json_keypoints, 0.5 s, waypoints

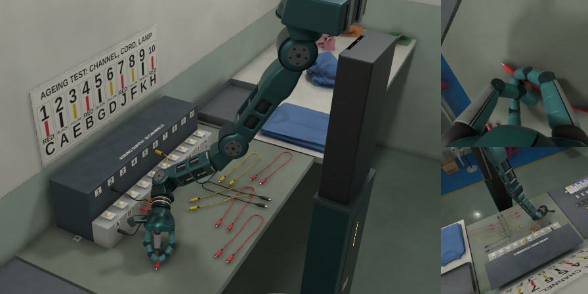R 321 339 796, -22 42 -88, 40 -78 -48, 14, tips 0 29 106, 7 4 148, -7 4 149. Base. Camera -469 1339 2009, 42 -73 -53, -86 -52 3
{"arm": {"points": [347.7, 287.8, 901.8, 314.3, 352.0, 804.6, 328.0, 325.5, 788.3], "thumb": [0.0, 29.4, 105.9], "index": [7.2, 4.1, 148.1], "middle": [-7.1, 4.1, 148.5]}, "base": [0.0, 0.0, 0.000]}

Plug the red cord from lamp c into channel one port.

{"arm": {"points": [306.9, 259.9, 964.7, 327.7, 347.8, 883.8, 331.2, 320.1, 862.3], "thumb": [0.0, 29.4, 106.2], "index": [-7.6, -4.7, 136.3], "middle": [7.8, -4.9, 136.8]}, "base": [0.2, 0.0, 0.000]}
